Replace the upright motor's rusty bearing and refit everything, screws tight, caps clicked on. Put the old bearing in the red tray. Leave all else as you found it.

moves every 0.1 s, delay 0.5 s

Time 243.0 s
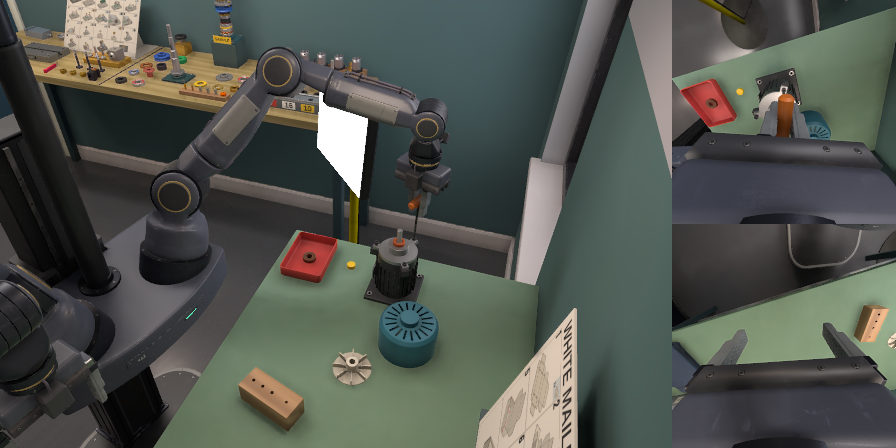C539 R405670343500600500552500585110e339583376 L546679481500600500589500455015e472604500

L499499500500440500500
L499499500500440500500
L499499500500441500500
L499499501500440500500
L499499501500439500500
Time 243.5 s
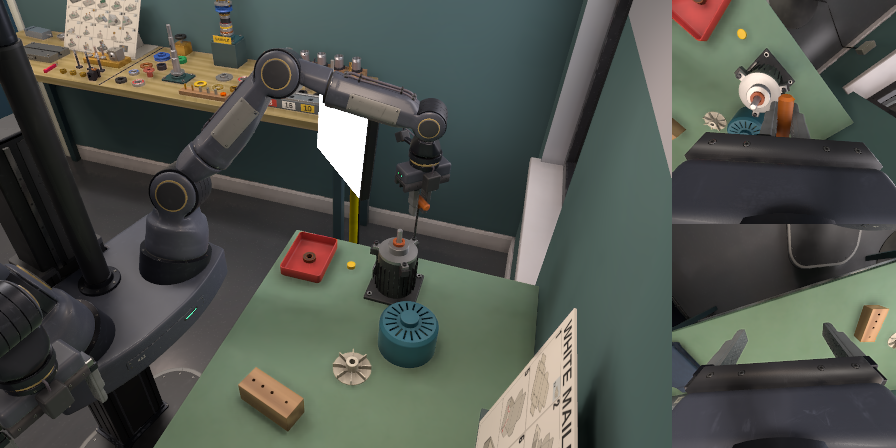C539 R405670343500600500552500585110e339583376 L546679481499600500581500559015e471602495

L498499500500441500500
L498499500501440500500
L499499500501440500500
L499499500500439500500
L499499500500439499500
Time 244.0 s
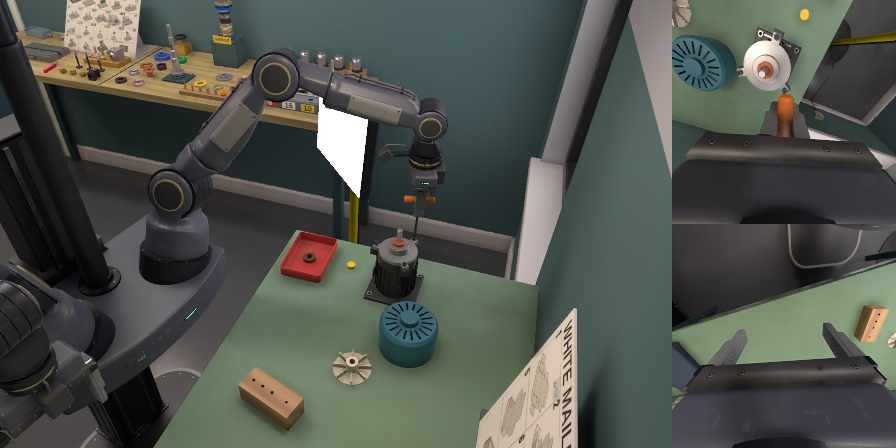C539 R405670343500600500552500585110e339583376 L546679481499600500483500599015e471601490

L498499500500440499500e499499492
L498499500500440500500
L499499501500440500500
L499499500500441500500
L499499500500441500500
